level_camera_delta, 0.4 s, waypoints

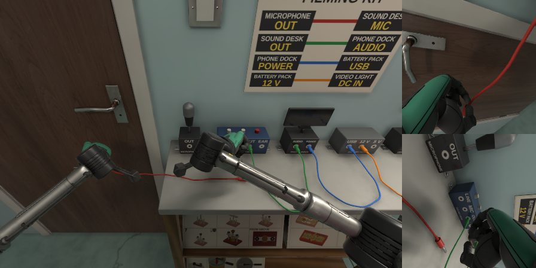R 122 416 388, 63 77 7, -3 -7 100, 6, tips 17 31 106, 18 62 108, 7 43 74, -10 40 66, -21 39 59. L -347 472 407, -63 78 4, 1 7 -100, 0, tips 17 -36 106, 19 -53 108, 6 -44 67, -10 -42 59, -22 -41 53. Base. Head 0 34. Camera 497, 0 63 78, 100 0 0

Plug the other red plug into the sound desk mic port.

R503500500500500500501t500500500i499500500m500500500r500500500l500500500 L502499500500500500501t500496498i501503499m500500500r500500500l500500500 B500523500 E500499
